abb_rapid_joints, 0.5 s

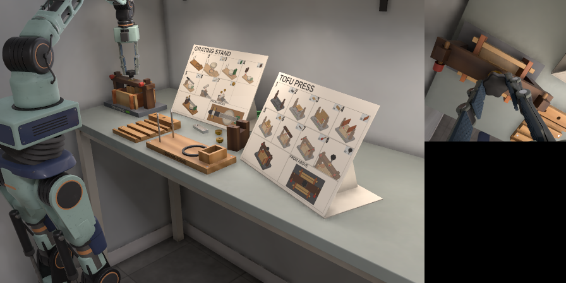R joints -17 55 8 57 -7 69 -9, 639 231 173, 0 0 -100, 55 -83 0, 39. Torso joints 453. Base. Camera -738 -1237 612, 74 56 -37, 59 -81 -5
MoveAbsJ [-16.8,54.6,8.4,57.1,-7.2,68.6,-9.3], vmax, fine, tool0;
g_MoveTo 38.6;
Set_torso [452.7];
Set_base [0.0,0.0,0.0];

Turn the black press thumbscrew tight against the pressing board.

MoveAbsJ [-22.7,54.6,-4.4,57.1,3.8,68.4,49.0], vmax, fine, tool0;
g_MoveTo 28.8;
Set_base [0.1,0.1,0.0];
